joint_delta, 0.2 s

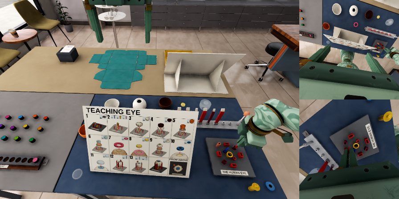R joints 67 67 -93 104 -131 78 -54, 390 -372 103, 1 -2 -100, -96 28 -2, 4. L joints 130 17 -106 77 163 -115 95, 471 78 505, -1 0 -100, 0 -100 0, 110. Torso joints 424. Base. Camera 119 2 660, 67 2 -74, 3 -100 0

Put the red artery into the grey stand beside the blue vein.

R470514494525481475536496 L499499500498499500499500 B500500500
